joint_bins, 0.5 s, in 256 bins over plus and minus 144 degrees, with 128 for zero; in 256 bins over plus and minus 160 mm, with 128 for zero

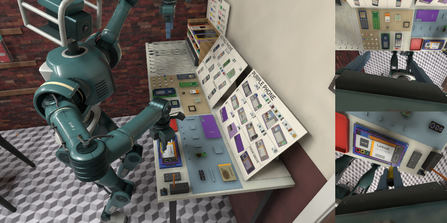R joints 101 51 -104 119 -86 82 -158, 392 -194 97, 0 0 -100, 70 -71 0, 13. L joints 155 46 -123 93 -47 106 -139, 381 263 401, 0 0 -100, 0 -100 0, 110. Torso joints 388. Base. Camera 488 -760 776, -9 75 -65, 99 11 -2

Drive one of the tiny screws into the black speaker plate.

128 128 128 128 128 128 127 0 128 128 128 128 128 128 128 255 128 128 128 128
